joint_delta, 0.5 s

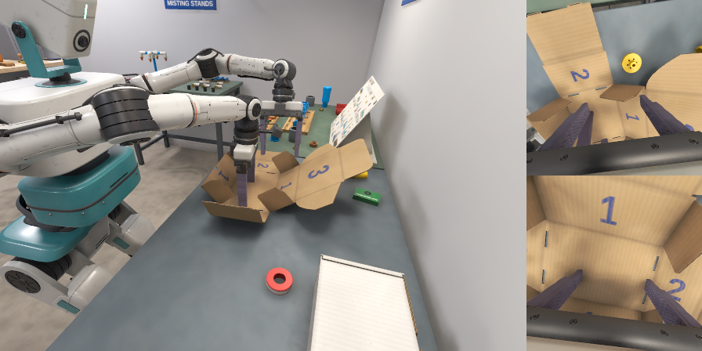R joints 106 -8 -111 59 -64 80 -118, 498 76 815, 0 0 -100, 0 -100 0, 127. L joints 111 34 -112 63 -55 81 -74, 585 210 889, 2 -29 -96, 99 -14 7, 104. Torso joints 215. Base. Camera 612 -553 1255, -9 85 -52, 99 12 3

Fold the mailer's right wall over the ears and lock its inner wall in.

R490500493502495490500501 L465480510428500521413500 T499 B500500500
